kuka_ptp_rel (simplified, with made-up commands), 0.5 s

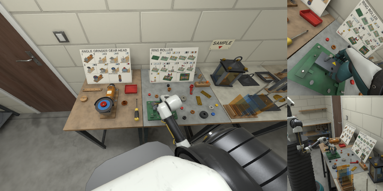R joints -11 12 120 -3 -75 25, 378 -309 64, 0 -1 -100, 95 -32 0, 44, tips 16 19 125, 22 77 125, 4 77 125, -12 77 122, -27 74 109. Torso joints 456. Base. Head -22 52. Camera 59 -33 701, 57 -23 -79, -38 -93 0

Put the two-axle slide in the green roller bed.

PTP_REL {A1 -1.73, A2 -0.51, A3 0.67, A4 -0.47, A5 1.27, A6 -0.33}
GRIP(28.9)
